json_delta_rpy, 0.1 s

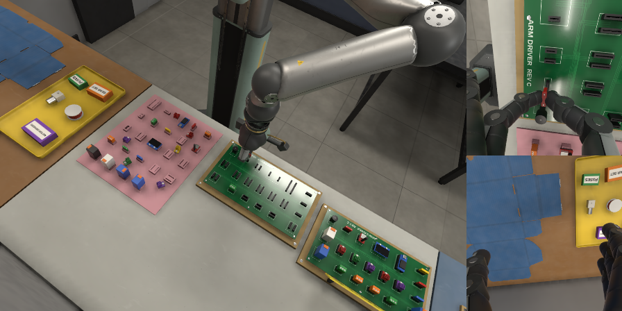R 536 -447 334, 0 0 -100, 0 100 0, 126, tips 0 -75 145, 23 74 147, 0 74 147, -23 74 147. L 355 345 57, -9 -1 -100, 99 5 -9, 0, tips 0 9 144, 23 -85 143, 0 -6 145, -23 -87 141. Base. Camera 795 484 728, -51 -21 -84, -56 82 13

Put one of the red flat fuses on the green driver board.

{"left": {"position": {"x": -0.1, "y": -0.2, "z": -1.0}}}
